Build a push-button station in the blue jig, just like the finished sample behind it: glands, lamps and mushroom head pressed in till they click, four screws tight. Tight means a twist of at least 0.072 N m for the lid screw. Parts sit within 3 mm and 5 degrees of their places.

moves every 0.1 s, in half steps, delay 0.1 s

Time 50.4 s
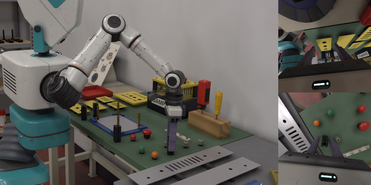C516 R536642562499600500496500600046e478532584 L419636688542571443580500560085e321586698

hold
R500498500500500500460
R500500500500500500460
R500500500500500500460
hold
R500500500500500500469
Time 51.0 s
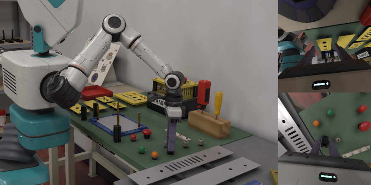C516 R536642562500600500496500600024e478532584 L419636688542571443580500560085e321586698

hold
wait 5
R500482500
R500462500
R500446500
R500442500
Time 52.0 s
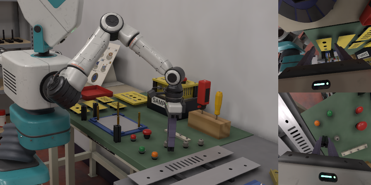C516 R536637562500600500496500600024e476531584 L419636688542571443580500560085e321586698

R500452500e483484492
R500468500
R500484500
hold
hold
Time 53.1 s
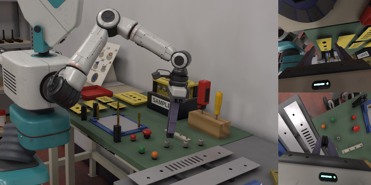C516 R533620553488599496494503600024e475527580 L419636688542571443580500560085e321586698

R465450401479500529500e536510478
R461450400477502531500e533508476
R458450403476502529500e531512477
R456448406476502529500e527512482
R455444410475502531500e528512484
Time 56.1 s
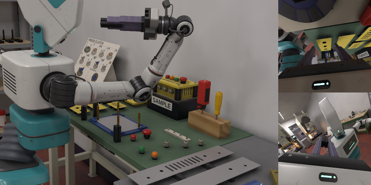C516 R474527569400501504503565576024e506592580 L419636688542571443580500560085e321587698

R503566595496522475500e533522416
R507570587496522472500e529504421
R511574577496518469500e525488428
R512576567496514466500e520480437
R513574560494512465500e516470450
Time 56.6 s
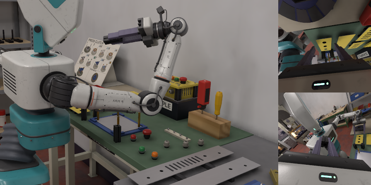C516 R475546595406525521533563571024e514597560 L419636688542571443580500560085e321586698

R514570553494508465500e512462463
R516566547493506464500e508460470
R520564540491504465500e507454474
R523564534491504465500e505458480
R523562529490502464500e502458489 Le501496501
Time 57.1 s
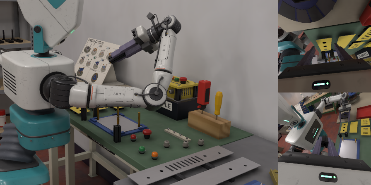C516 R479566610420556522555553564024e517587550 L419636688542571443580500560085e321587698

R524558524490500464500e500460494
R528556523488500465500e499458499
R528554520487500467500e497460503
R529552516487500467500e496464507
R530550514486498465500e493466510
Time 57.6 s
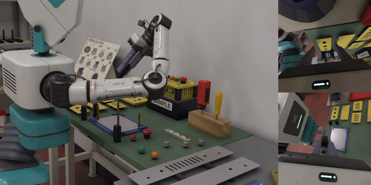C516 R486583616444581514571539559024e517576549 L419636688542571443580500560085e322586698

R532546513486498465500e492464512
R533544511486498465500e491458510
R534544510486498468500e489454509
R534544510486498468500e486454512
R533544511486496465500e484454515
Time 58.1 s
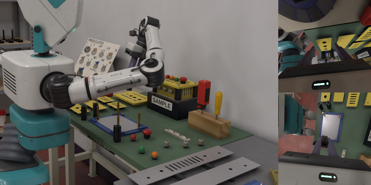C516 R495596620472596500579523556024e514565553 L419636688542571443580500560085e321586698

R530542511486496465500e481454521
R527540511487496469500e481462524
R523538513489496474500e481470526
R518534513490496478500e481472526
R511528512494496483500e483474522
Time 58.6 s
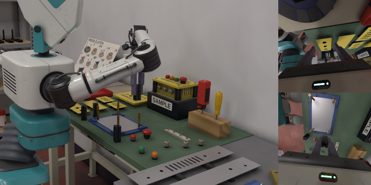C516 R503608623502599486582506557024e509554559 L419636688542571443580500560085e321586698

R506514505497498489500
R501504501
hold
hold
R500516500500498500500
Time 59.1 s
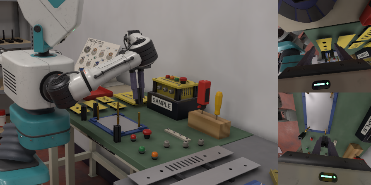C516 R505612624512598482581501559024e507550562 L419636688542571443580500560085e321586698

R501532501499498499500
R501534501
R500526503500500497500
R500514500
hold
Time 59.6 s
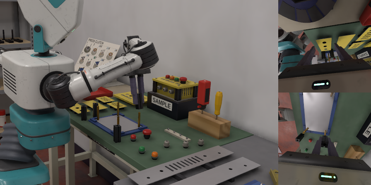C516 R505619625513597482581500559024e508553563 L419636688542571443580500560085e321586698

R500500500
hold
hold
R500508503
R500516506
R499518504
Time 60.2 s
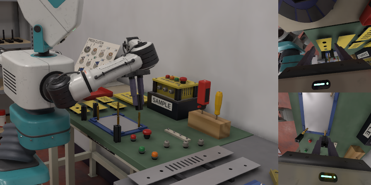C516 R505620625513597482580500559024e508554563 L419636688542571443580500560085e321586698

R500512500
R501506499
R503504497
R504504496
R505504494
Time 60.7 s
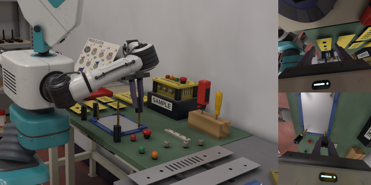C516 R505623626513598482580500559024e509555564 L419636688542571443580500560085e321586698

hold
R503502497500500500500
R504504496509500505500
R504504496519500515500
R504504496524500519500
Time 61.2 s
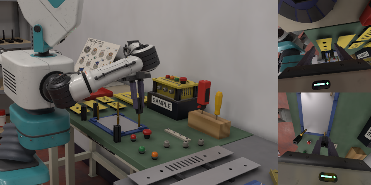C516 R506624625511598485580500560024e510556561 L419636688542571443580500560085e321586698

R503506497521500516500
R501502499513500509500
R500500500
R499500501
hold
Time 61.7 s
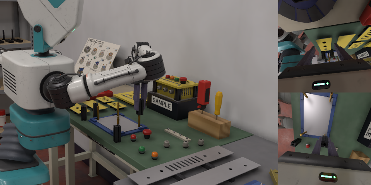C516 R506625624499600501580500560024e514560549 L419636688542571443580500560085e321586698

R500502500
R500520500
R500538500
R500562500
R501586499e507530501
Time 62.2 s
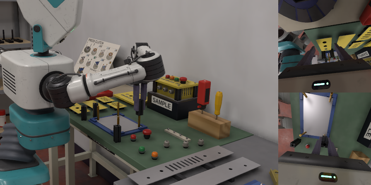C516 R506625624501600501580499559024e514561549 L419636688542571443580500560085e321586698

R501570499
R499532499500502500515
R500516500
hold
hold
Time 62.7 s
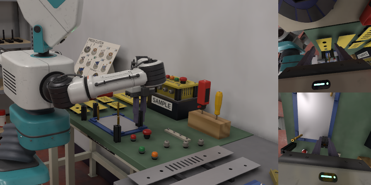C516 R506640624499600501581500559024e515566549 L419636688542571443580500560085e321586698

hold
hold
hold
hold
R501472499
R507446493500502500505
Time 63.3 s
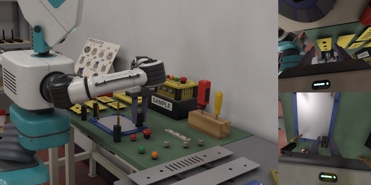C516 R506640624499600500581500559039e515566550 L419636688542571443580500560085e321586698

R517446472500512500500
R519460447500520500500
R488474430500518500500
R451486423499512499500
R434492421499508499500e491488435
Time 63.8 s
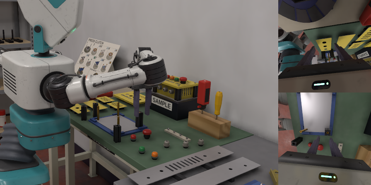C516 R507628614500600501587500549044e515562538 L420636688542571443580500560085e321586698

R430494423499508501500e488490438
R430494426499506501500e487494443
R431496430499506501500e486496453
R446496446
R464498465499502501500
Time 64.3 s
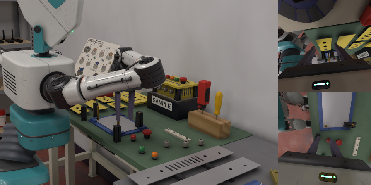C516 R488626593501600501590499543044e512560521 L419636688542571443580500560085e321586698

R482500481
R494500495
R500500500499500501500
hold
hold
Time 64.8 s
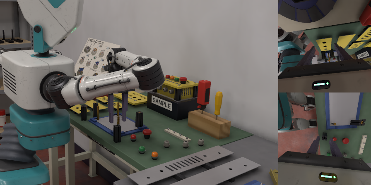C516 R484626588500600501591500542044e511560517 L419636688542571443580500560085e321586698

hold
R499522501
R499546501499498501500
R499556501
R500556500
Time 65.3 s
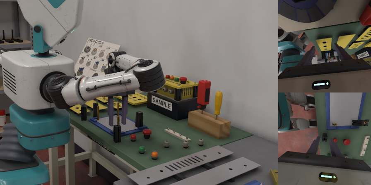C516 R484631588500600500591501542044e512562518 L419636688542571443580500560085e321586698

R499548499
R500536500
R500520500
Re499494499
hold
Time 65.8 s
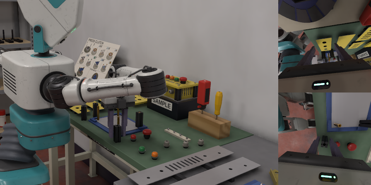C516 R483643588499600499590501543044e513568520 L419636688542571443580500560085e321586698

R500498500500500500460
R500500500500500500460
R500500500500500500460
hold
R500500500500500500475
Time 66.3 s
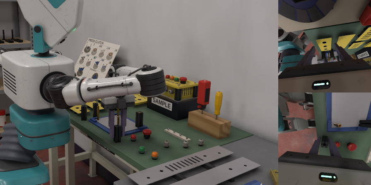C516 R483643588499600500590501543025e513566520 L419636688542571443580500560085e321586698

hold
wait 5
R500482508499498499500
R499460518496494496500
R498442526493492496500
R499432531491492495500
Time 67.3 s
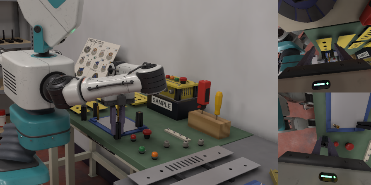C516 R483638590501600498590500545024e513564523 L419636688542571443580500560085e321586698

R499428537490490493500
R498432544488488492500
R497452551484488491500
R498474555484486491500e481464596
R498492547488488492500
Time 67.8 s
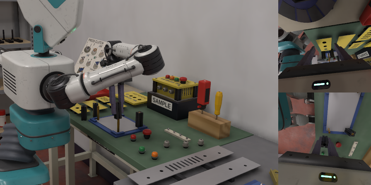C516 R483621601508599487585500553024e511552543 L419636688542571443580500560085e321586698

R499500531493492493500
R501502514
R500502506500498500500
hold
R500500500
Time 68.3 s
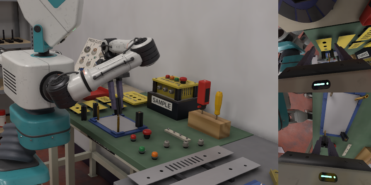C516 R483620609513597481581500559024e508549555 L419636688542571443580500560085e321586698

hold
hold
R500506503
R500514503
R499516501
R500512500501498499500
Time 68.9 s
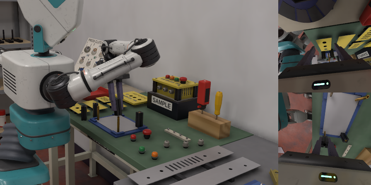C516 R482622609513597481581500559024e508550556 L419636688542571443580500560085e321586698

R501508499
R503504497500500500500
R504504496
R505504494
hold
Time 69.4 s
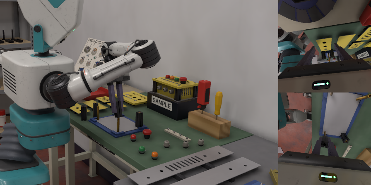C516 R483623609514597482580500560024e509551555 L419636688542571443580500560085e321586698

R503502497500500500500
R504502496509500505500
R504504496519500515500
R504504496524500519500
R503504497521500516500
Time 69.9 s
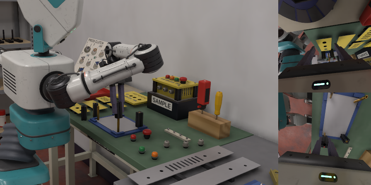C516 R483624608506600492580500560024e511553548 L419636688542571443580500560085e321586698

R500504500512500508500
hold
hold
hold
R500518500
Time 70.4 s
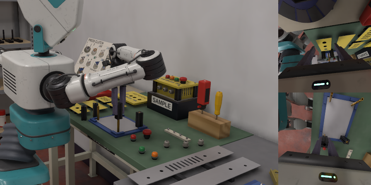C516 R483625608501600500580500560024e513557539 L419636688542571443580500560085e321586698

R500540500
R501558499
R501574499
R500548500e504518504
R500532500500500500514e503508500
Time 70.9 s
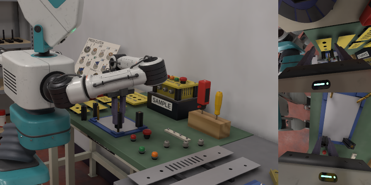C516 R483637608500600500580500560024e515563540 L420636688542571443580500560085e321586698

R500516500
hold
hold
R500500500
hold
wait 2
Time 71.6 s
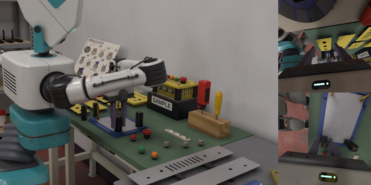C516 R483640608500600500580500560038e515564540 L419636688542571443580500560085e321586698

R500476500
R499450501500502500500
R492430509500506500500
R480424519500510500503
R459442539500516500500
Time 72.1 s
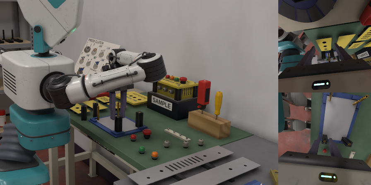C516 R482628609500600500582500557038e514559540 L419636688542571443580500560085e321586698

R440466557500524500505e475456575
R434482564500530500500
R432490566500532500503
R430496566501530501500
R431502567501530501500
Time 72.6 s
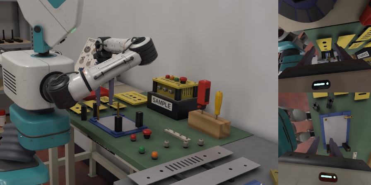C516 R465620625500600499594500534044e507549560 L419636688542571443580500560085e321586698

R432510566501530501500
R434516564501530501500
R435520563503528500500
R439520558501526499500
R454516545501520501500
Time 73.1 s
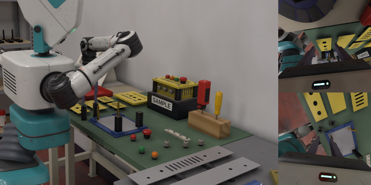C516 R446624643500600499600500506044e493547583 L419636688542571443580500560085e322586698

R470512530501514501500
R487506515
hold
hold
hold
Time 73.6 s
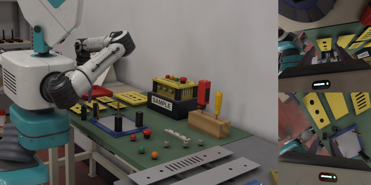C516 R441626649500600500600500498044e487548591 L419636688542571443580500560085e321586698

R500500500
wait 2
R500522500
R501546499e502512507
R500556497
R499556499
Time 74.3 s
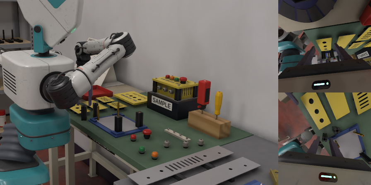C516 R441631649500600500600500498044e487549591 L419636688542571443580500560085e321586698

R500550500
R500538500
R500520500
hold
hold
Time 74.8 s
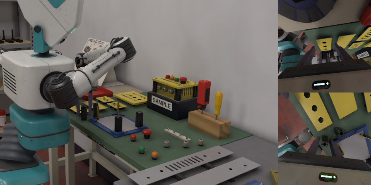C516 R441643649500600500600500498044e487554594 L419636688542571443580500560085e321586698

R500498500501500499460
R501498501501500499460
R500500500500500500460
hold
R500500500500500500466
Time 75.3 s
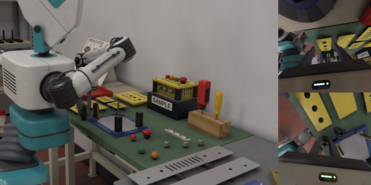C516 R441643649500600500600500498025e487553594 L419636688542571443580500560085e321586698

hold
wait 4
R500474500
R503448500500496500500
R511438497496486499500
R521442492490476499500
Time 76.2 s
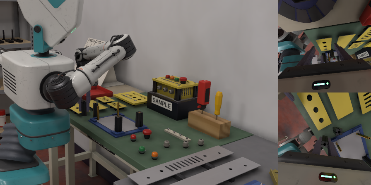C516 R441635648501600500600499501024e487551592 L419636688542571443580500560085e321586698

R525448490489470498500
R528456490488470495500
R526464492488470495500
R526472492487468496500
R528480490489468498500
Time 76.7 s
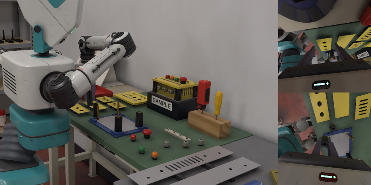C516 R448622646505599490596498529024e487548591 L419636688542571443580500560085e321586698

R528488490490468496500
R529494491488470495500
R525498493490472496500
R521498495493478496500
R514498496494486497500
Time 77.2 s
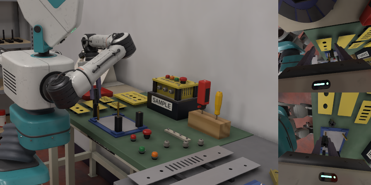C516 R456620644512598483583500555024e487549592 L419636688542571443580500560085e321586698

hold
R503500500500498500500
hold
R500500500
hold
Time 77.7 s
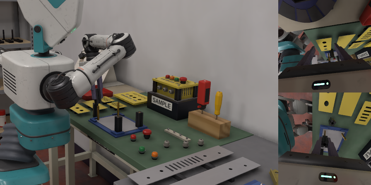C516 R457620643513597482580500559024e487550592 L419636688542571443580500560085e321586698

hold
R500506500
R500514500499500499500
R499516501
R500512503
R501506499
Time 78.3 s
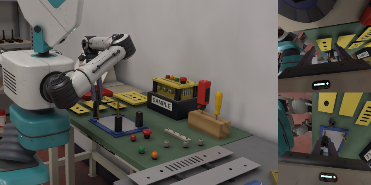C516 R457622644514597481580500559024e487551593 L419636688542571443580500560085e321586698

R503504497
R504502496
R504502496
hold
R504502496501500501500
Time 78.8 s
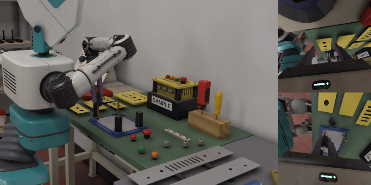C516 R458623643514597482580500559024e488551592 L419636688542571443580500560085e321586698

R504502496509500508500
R504504496518500513500
R504506496523500516500
R503504497521500516500
R501502499512500511500
